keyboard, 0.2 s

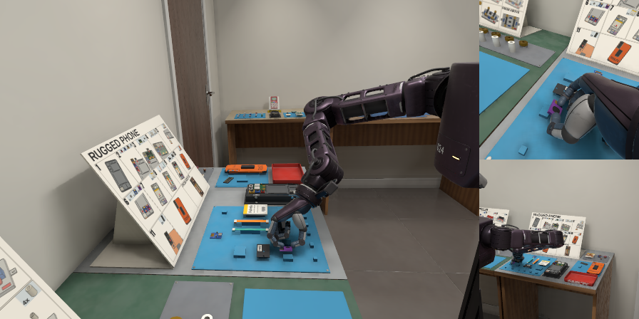R 89 396 529, -4 87 -50, -100 -1 7, 7, tips 14 25 91, 15 51 92, 6 37 57, -8 34 51, -18 34 46. Base. Camera 411, -1 32 95, 100 4 0

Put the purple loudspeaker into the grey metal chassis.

> d4 r16 w16 i2 x7
